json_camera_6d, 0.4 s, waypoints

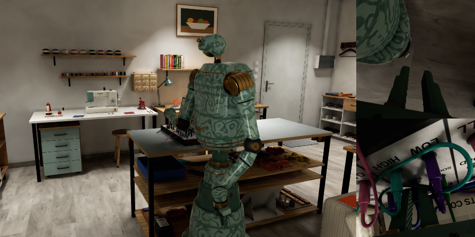R 75 108 2161, 66 71 24, -13 -21 97, 11. L 246 566 1491, 17 95 26, 36 19 -91, 20. Base. Camera 1404, 1 -98 -20
{"right": {"position": [0.075, 0.108, 2.161], "rotation": [-0.742, 0.670, 0.041, -0.134, -0.207, 0.969], "gripper": 0.011}, "left": {"position": [0.246, 0.566, 1.491], "rotation": [0.917, -0.250, 0.310, 0.361, 0.190, -0.913], "gripper": 0.020}, "base": [0.000, 0.000, 0.000]}

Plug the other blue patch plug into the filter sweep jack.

{"right": {"position": [0.074, 0.112, 2.162], "rotation": [-0.755, 0.655, 0.030, -0.134, -0.200, 0.971], "gripper": 0.026}, "left": {"position": [0.246, 0.565, 1.492], "rotation": [0.917, -0.250, 0.311, 0.361, 0.188, -0.914], "gripper": 0.020}, "base": [0.000, 0.000, 0.000]}
